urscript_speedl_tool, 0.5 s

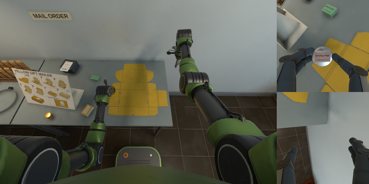R 290 679 707, 7 84 54, -8 -54 84, 126, tips 0 -75 146, 12 74 147, -12 74 147. L -277 833 472, -55 77 32, 80 38 46, 45, tips 0 31 145, 12 -30 146, -12 -32 147. Base. Head 0 60. Camera 924, 0 87 50, 100 0 0

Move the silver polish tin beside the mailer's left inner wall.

speedl(in_tool([0.001, 0.000, 0.000, 0.00, 0.00, 0.00]), a=5) # right
rq_move(0) # right
set_thumb([0.000, 0.000, 0.000]) # right
set_index([0.000, 0.000, 0.000]) # right
set_middle([0.000, 0.000, 0.000]) # right
speedl(in_tool([0.015, -0.068, 0.076, -0.02, -0.52, -1.07]), a=5) # left
rq_move(194) # left
set_thumb([0.000, 0.000, 0.000]) # left
set_index([0.000, 0.000, 0.000]) # left
set_middle([0.000, 0.000, 0.000]) # left
set_base([0.000, 0.000, 0.000])
set_head([0.00, 0.00])
